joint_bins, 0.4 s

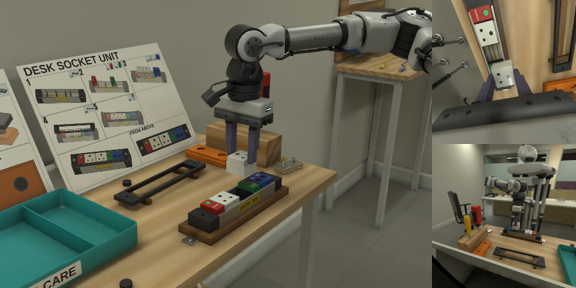R joints 28 109 -87 108 -72 87 -31, 654 223 910, 1 0 -100, 93 37 1, 40. Torso joints 543. Base. Camera -115 748 1281, 80 -48 -35, -51 -86 1

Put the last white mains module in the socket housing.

118 127 123 137 125 121 148 71 128 128 128 128
